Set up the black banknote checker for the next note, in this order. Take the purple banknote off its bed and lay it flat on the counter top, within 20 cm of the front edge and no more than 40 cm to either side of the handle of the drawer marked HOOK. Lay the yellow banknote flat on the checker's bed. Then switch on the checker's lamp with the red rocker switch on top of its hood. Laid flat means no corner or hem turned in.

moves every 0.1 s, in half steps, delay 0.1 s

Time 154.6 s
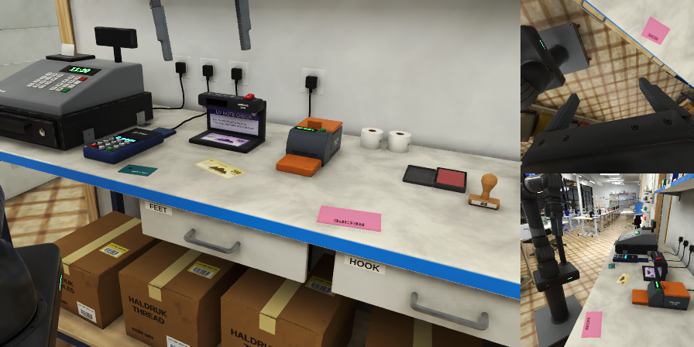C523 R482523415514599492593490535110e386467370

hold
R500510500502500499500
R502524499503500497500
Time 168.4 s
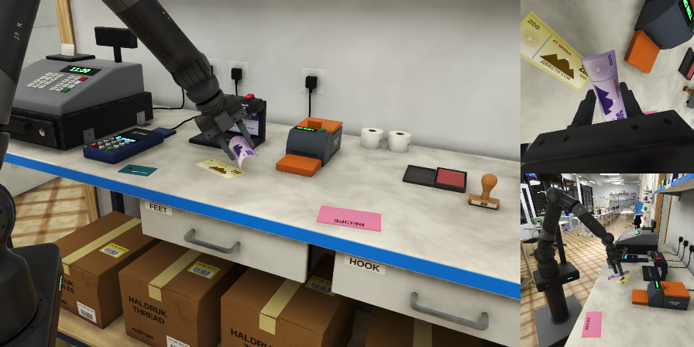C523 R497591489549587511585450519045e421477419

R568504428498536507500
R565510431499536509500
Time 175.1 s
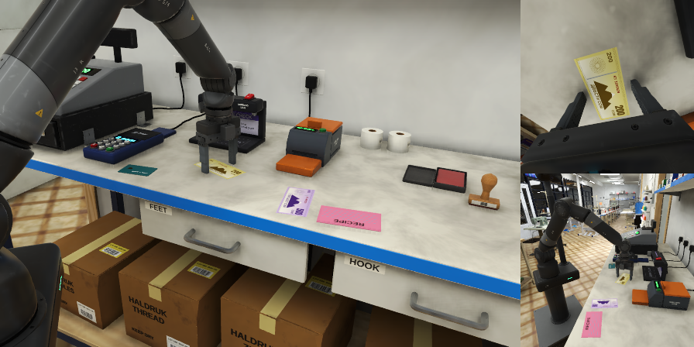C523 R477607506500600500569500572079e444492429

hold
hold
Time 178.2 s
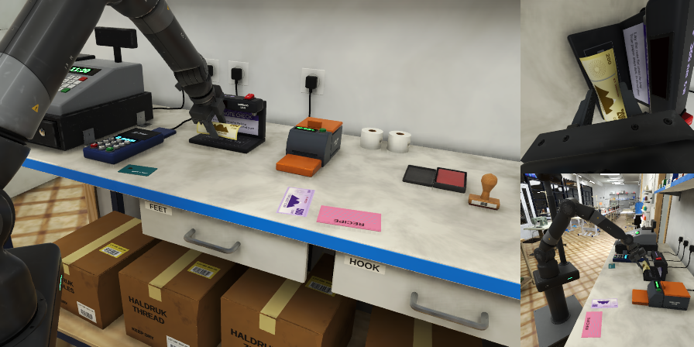C523 R475595550526580554535440572045e433494439

R508506514
R502500506504500499500
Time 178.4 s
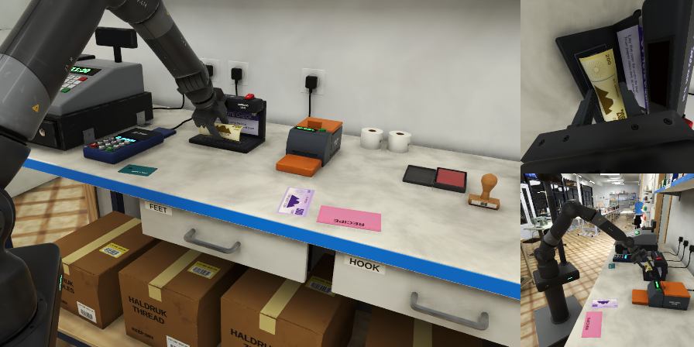C523 R476596553528577557534436569045e432495440

hold
hold
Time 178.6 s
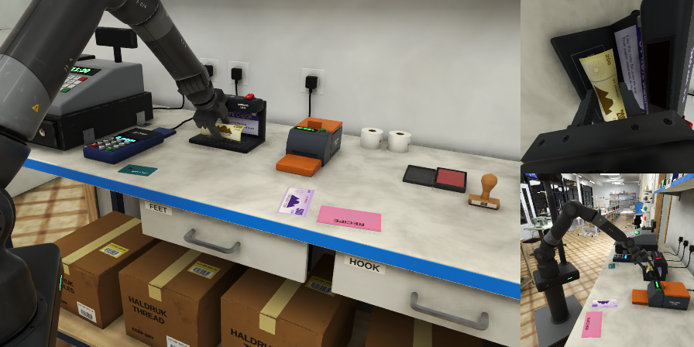C523 R476596553528577558534436569045e432495440

R500500500500500500524
hold
hold
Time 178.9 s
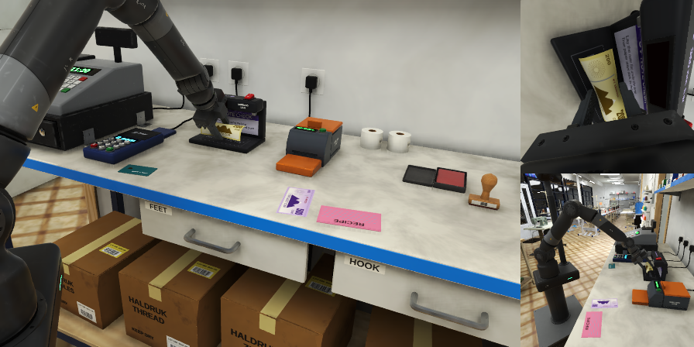C523 R476596553528577558534436569045e432495440

hold
hold
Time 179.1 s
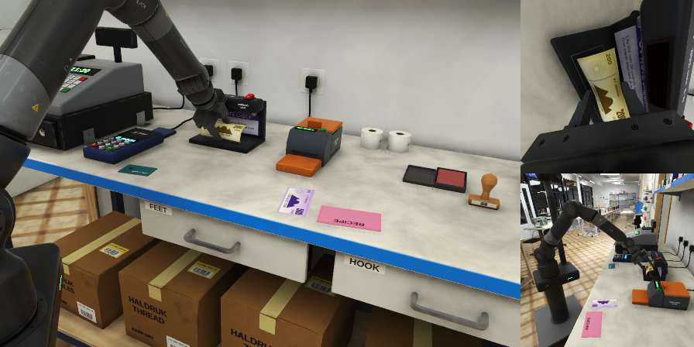C523 R476596553528577558534436569061e432495440

hold
hold
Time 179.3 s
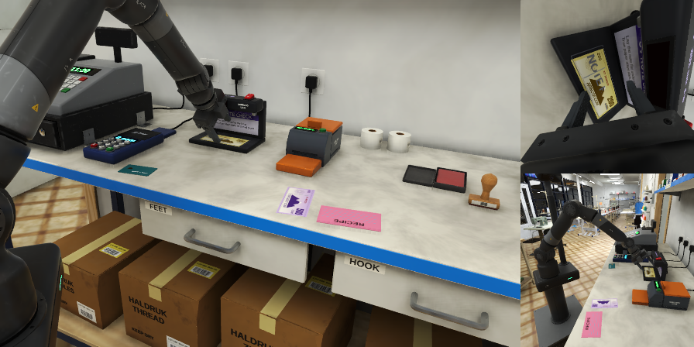C523 R476596553528577558534436569069e432495440

hold
R494492485496500501460
R485484467493500503460
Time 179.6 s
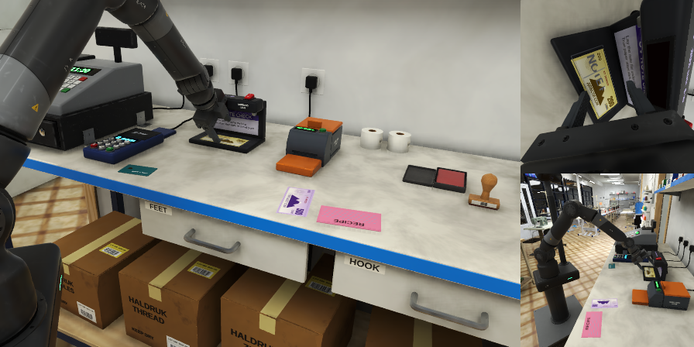C523 R476596553528577558534436569069e432494440

R477470447487498505460
R478456438484498508500
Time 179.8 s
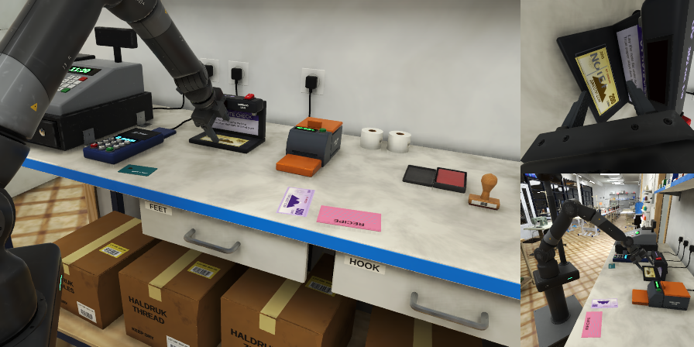C523 R474594549527579555534439571069e432491435

R495430450486500508460e507464441
R517412472490500506460
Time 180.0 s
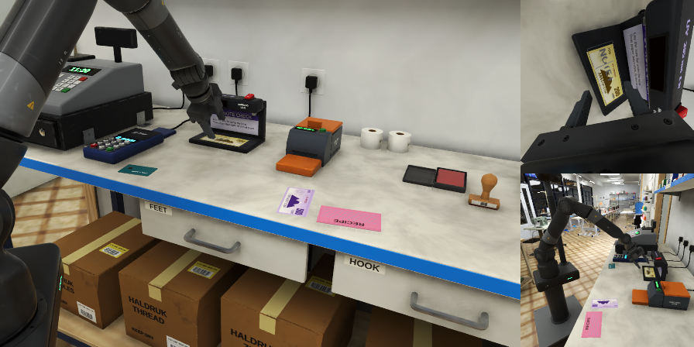C523 R472588542524583551536444575051e433487429

R531402490493500505460
R541402501494500502462
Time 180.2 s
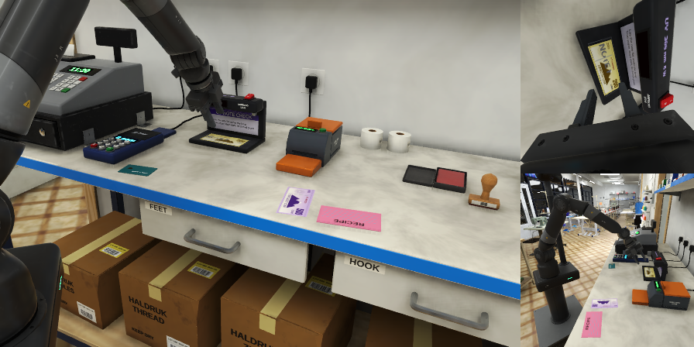C523 R474579540523585548537447576033e434485425

R549414521494498502500
R560432539
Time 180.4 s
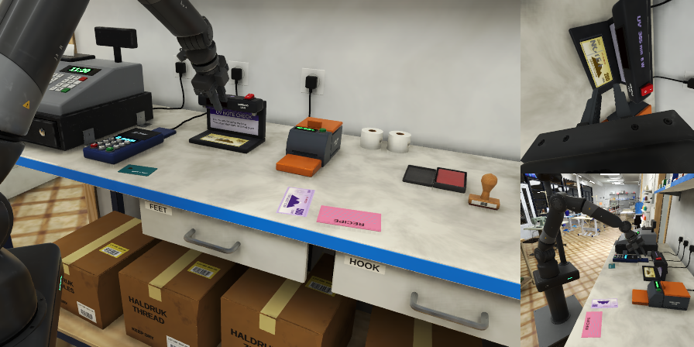C523 R479569541523586546537448577015e437485424

R567456551
R561476558
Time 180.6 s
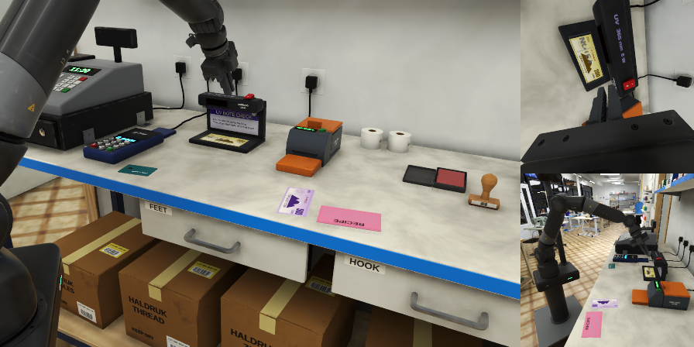C523 R485562545522586545537450578000e441490428

R549492547
R530496533
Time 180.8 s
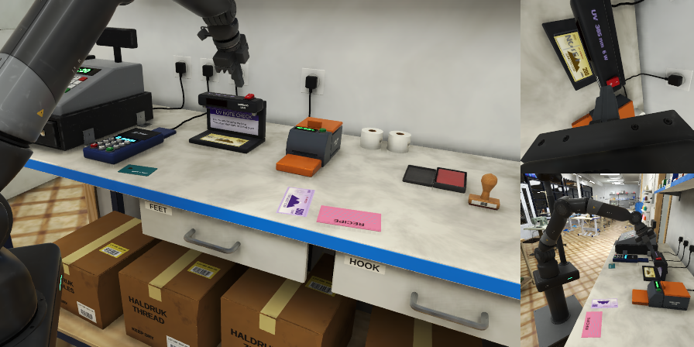C523 R492561551521587545537450578000e444495433

R515496518
hold
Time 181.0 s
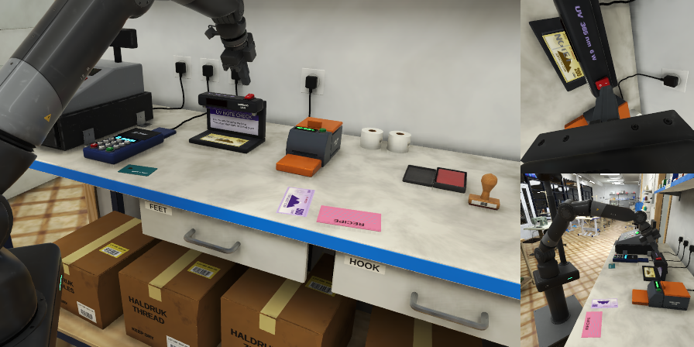C523 R494560554521586545537450578000e445497435

hold
hold
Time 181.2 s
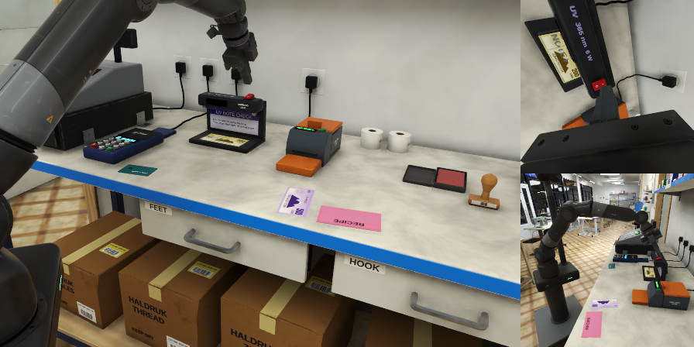C523 R495560555522586546537450578000e445497435

R507514512500502500500
R511528523
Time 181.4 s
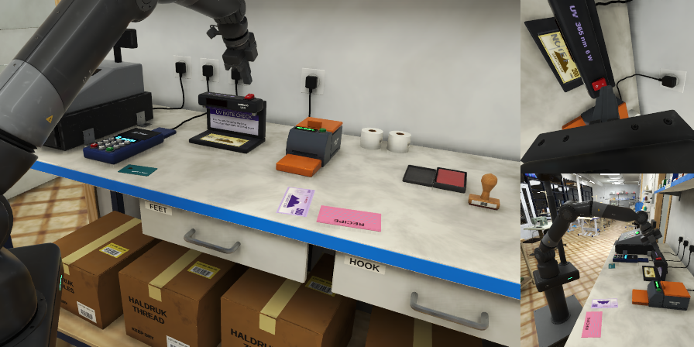C523 R495561555522586546537449578000e446498436

R511540523
R507536517
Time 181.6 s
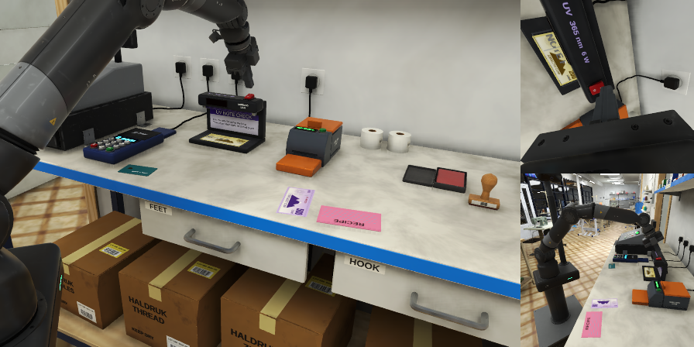C523 R496565558522586545538450578000e447501439

R504532509
R501524504
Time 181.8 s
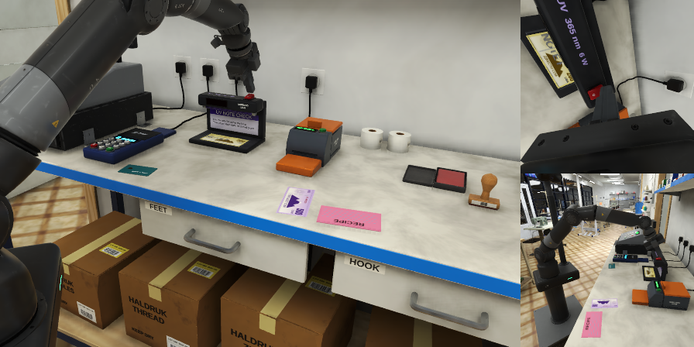C523 R497568559522586546537449578000e447503440

R499516498498500501500
R499514496
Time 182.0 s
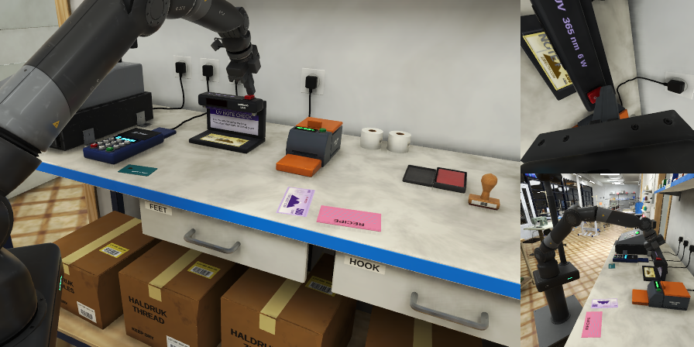C523 R497569560522586546537449577000e448503440

hold
hold
R499490496498500501540
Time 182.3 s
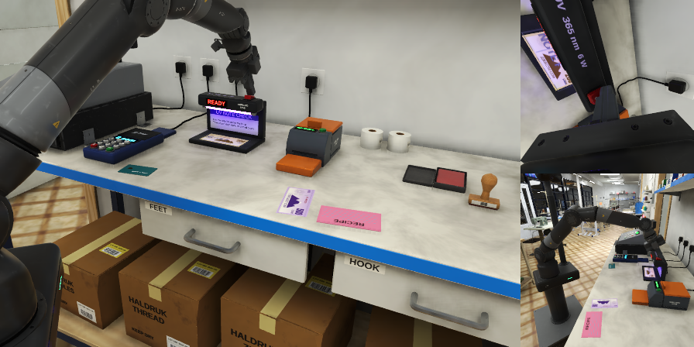C523 R497569560522586546537449578000e448503440

R497470493498500501540
R492460484498500501540
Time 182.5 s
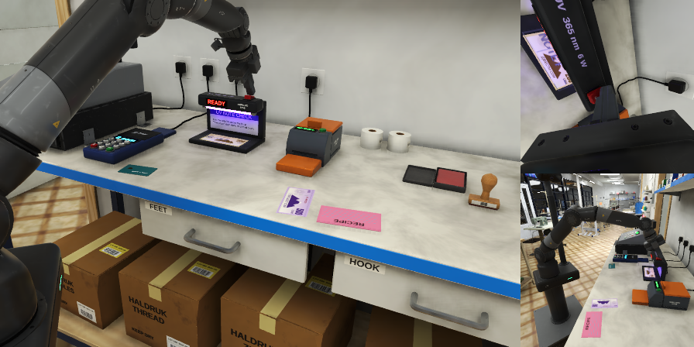C523 R497567559522586545537450578000e447503440

R486460471498500501540
R477454451500500500540
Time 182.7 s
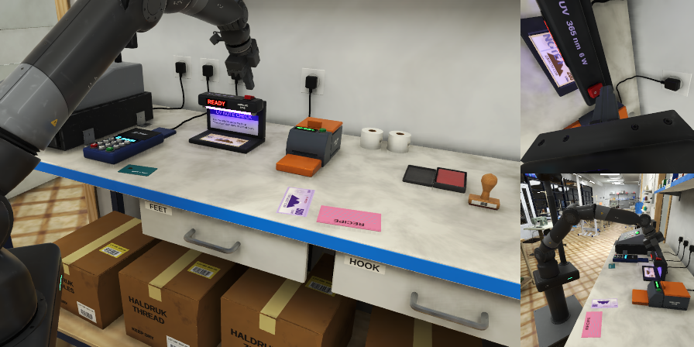C523 R495563557522587545537450578004e446500437

R467440433500500500540
R460432421500500500540
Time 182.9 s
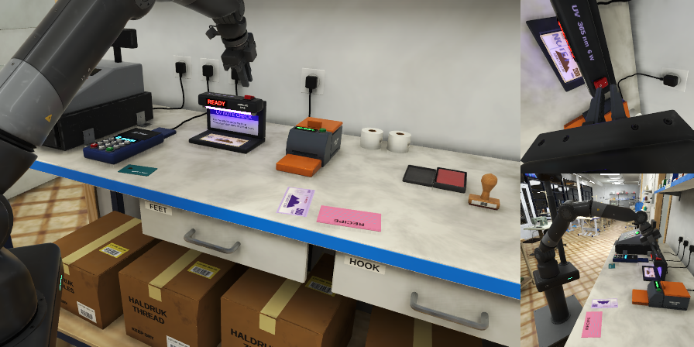C523 R492557550522586545537450578022e443492430

R458438415499500503540
R457450414498500501540
